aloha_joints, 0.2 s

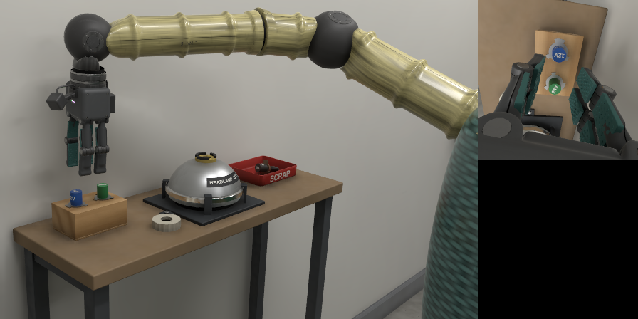R joints 114 -6 77 64 115 85 -16, 781 295 139, 7 2 -100, 99 -13 6, 44. Torso joints 505. Camera -163 877 466, 66 -70 -28, -72 -69 5
[1.993, -0.097, 1.338, 1.122, 2.012, 1.481, -0.277, 0.39, 0.505]

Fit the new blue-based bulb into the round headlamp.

[1.962, -0.160, 1.336, 1.019, 2.039, 1.533, -0.305, 0.39, 0.505]
